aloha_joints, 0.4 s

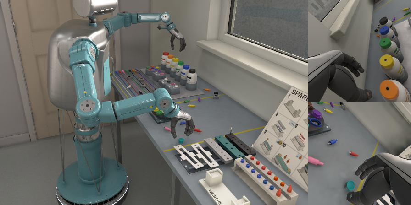R joints 27 60 -12 98 70 -65 -13, 515 -404 45, 0 -1 -100, 91 42 0, 44, tips 15 17 125, 24 76 125, 6 76 125. L joints 110 73 -100 76 112 -60 -33, 554 466 175, 0 0 -100, -86 52 0, 44, tips 15 -17 124, 24 -76 125, 7 -77 125. Torso joints 264. Base. Camera 388 -1457 725, 1 89 -45, 100 0 1
[1.926, 1.268, -1.738, 1.330, 1.954, -1.041, -0.572, 0.46, 0.015, -0.017, 0.124, 0.024, -0.076, 0.125, 0.007, -0.077, 0.125, 0.466, 1.043, -0.207, 1.708, 1.217, -1.129, -0.226, 0.46, 0.015, 0.017, 0.125, 0.024, 0.076, 0.125, 0.006, 0.076, 0.125, 0.264, 0.000, 0.000, 0.000]

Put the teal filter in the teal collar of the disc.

[1.835, 1.256, -1.793, 1.041, 2.096, -0.973, -0.774, 0.46, 0.015, -0.017, 0.124, 0.024, -0.076, 0.125, 0.007, -0.077, 0.125, 0.467, 1.045, -0.205, 1.711, 1.218, -1.132, -0.224, 0.46, 0.015, 0.017, 0.125, 0.024, 0.076, 0.125, 0.006, 0.076, 0.125, 0.263, 0.000, 0.000, 0.000]
